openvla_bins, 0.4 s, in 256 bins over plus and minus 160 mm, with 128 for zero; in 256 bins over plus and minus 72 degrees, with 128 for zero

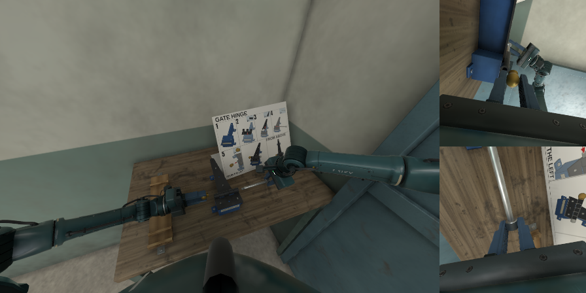R 205 143 614, -10 52 85, -31 -83 47, 18. L -62 184 543, 97 -16 19, -1 -78 -63, 22. Base. Camera 572, 0 -77 -64

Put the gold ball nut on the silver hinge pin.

121 128 126 128 128 128 1 129 132 129 128 132 131 1 128 128 128
